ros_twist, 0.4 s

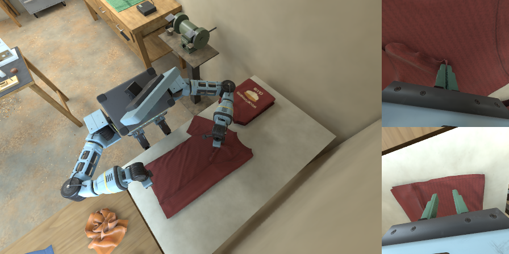R 424 -195 121, 0 0 -100, -100 2 0, 36. L 456 292 22, 0 0 -100, -67 75 0, 3. Base. Camera 812 -76 1215, -42 23 -88, 58 81 -7

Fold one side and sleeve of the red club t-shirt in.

right_twist: {linear: {x: 0.000, y: 0.000, z: 0.000}, angular: {x: 0.00, y: 0.00, z: 0.00}}
right_gripper: {position: 0.036}
left_twist: {linear: {x: -0.020, y: 0.014, z: 0.012}, angular: {x: -0.01, y: 0.02, z: 0.00}}
left_gripper: {position: 0.000}
cmd_vel: {linear: {x: 0.000, y: 0.000}, angular: {z: 0.000}}
